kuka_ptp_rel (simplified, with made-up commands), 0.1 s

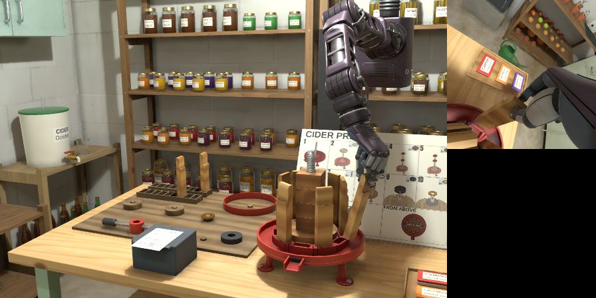R joints 16 105 -80 59 -1 37 98, 197 -691 234, -21 -7 -98, 97 -15 -19, 1, tips 13 30 104, 13 50 105, 5 38 53, -8 35 47, -18 35 43. Torso joints 810. Base. Camera 489 -1684 526, -54 82 -22, 84 55 -2

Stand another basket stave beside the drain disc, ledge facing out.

GRIP(0.0)
